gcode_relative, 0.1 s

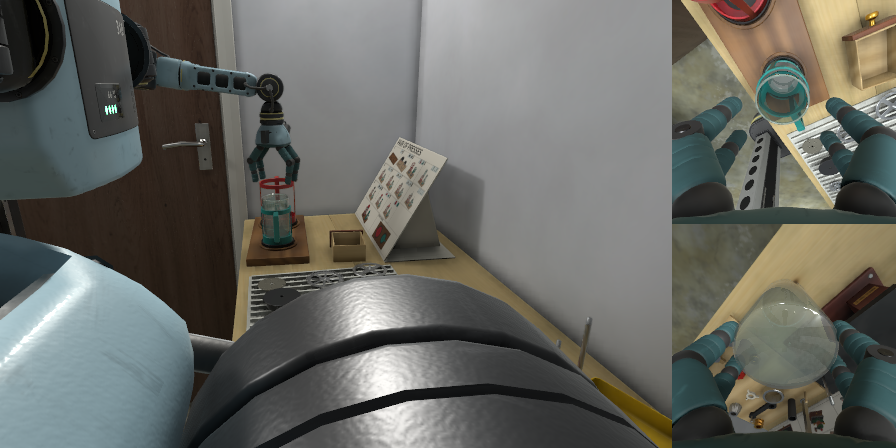R 300 -558 921, 0 0 -100, 71 70 0, 81, tips 19 -47 131, 19 50 131, -19 51 131, -19 -48 132. L 325 513 970, 0 0 -100, 86 -50 0, 76, tips 19 46 131, 19 -46 131, -19 -46 131, -19 46 131. Base. Camera 284 -582 1201, 17 93 -32, 98 -18 -1

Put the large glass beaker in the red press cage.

T1 G91 G1 X0.1 Y-0.1 Z16.8 A0.3 B0.5 C0.0 S66.2
T2 G91 G1 X2.2 Y-16.0 Z5.1 A-2.4 B-0.6 C1.5 S105.6
T2 M100 (thumb) 0.0 4.0 0.0
T2 M100 (index) 0.0 -6.0 0.0
T2 M100 (middle) 0.0 -5.0 0.0
T2 M100 (ring) 0.0 5.0 0.0
